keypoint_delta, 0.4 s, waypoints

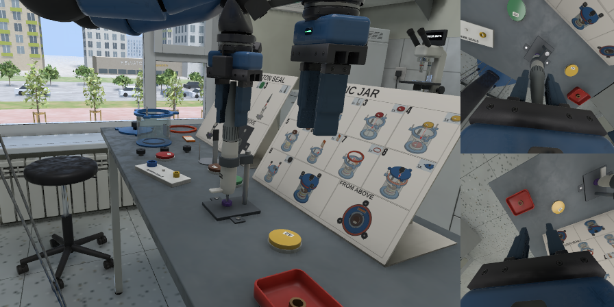R 114 71 419, 0 100 0, -24 0 97, 36. L 9 109 636, 0 100 0, 78 0 -63, 35. Base. Camera 304, 1 27 96, 100 -5 0

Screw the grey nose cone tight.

R500500500501500500501500500 L499499500516500546485500455 B500500500
